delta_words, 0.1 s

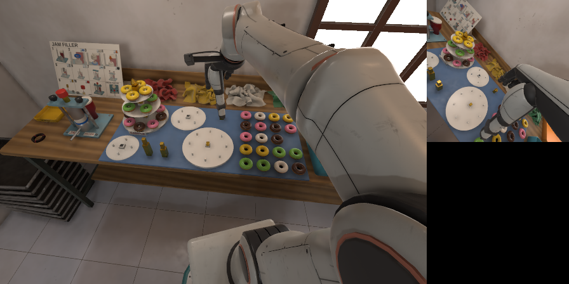R 9 402 540, 0 100 0, -23 0 97, 136, tips 21 -16 175, 30 148 177, 6 149 178, -18 150 173, -40 147 146. Base. Camera 726, 0 76 65, 100 0 0

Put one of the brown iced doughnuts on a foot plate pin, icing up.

R tipaway 0t500500500m500498500 B500500500
